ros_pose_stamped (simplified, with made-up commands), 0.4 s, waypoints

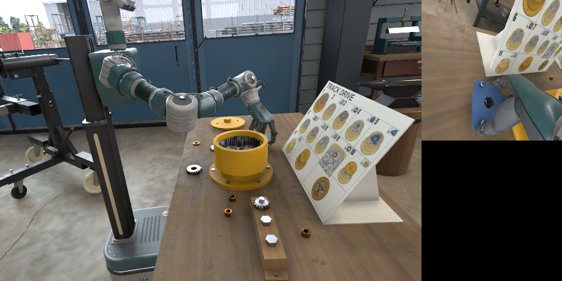R 593 -250 52, -11 13 -98, 61 -77 -17, 88, tips 15 -2 125, 24 100 126, 6 101 125, -10 40 61, -21 39 56. Base. Camera 293 -1157 453, 10 91 -40, 99 -13 -6
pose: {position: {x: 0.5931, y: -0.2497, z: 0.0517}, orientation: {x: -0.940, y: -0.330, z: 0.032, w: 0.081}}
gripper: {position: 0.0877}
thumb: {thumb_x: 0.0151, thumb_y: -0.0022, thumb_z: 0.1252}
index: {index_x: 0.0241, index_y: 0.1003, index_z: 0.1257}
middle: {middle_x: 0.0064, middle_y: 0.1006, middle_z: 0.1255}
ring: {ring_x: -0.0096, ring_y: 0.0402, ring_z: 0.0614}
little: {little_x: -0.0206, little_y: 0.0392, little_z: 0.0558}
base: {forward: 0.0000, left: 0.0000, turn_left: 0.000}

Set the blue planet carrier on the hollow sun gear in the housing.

pose: {position: {x: 0.5732, y: -0.2738, z: 0.1412}, orientation: {x: -0.953, y: -0.290, z: 0.029, w: 0.083}}
gripper: {position: 0.0729}
thumb: {thumb_x: 0.0162, thumb_y: 0.0323, thumb_z: 0.1248}
index: {index_x: 0.0228, index_y: 0.0795, index_z: 0.1277}
middle: {middle_x: 0.0061, middle_y: 0.0818, middle_z: 0.1246}
ring: {ring_x: -0.0096, ring_y: 0.0402, ring_z: 0.0584}
little: {little_x: -0.0205, little_y: 0.0393, little_z: 0.0532}
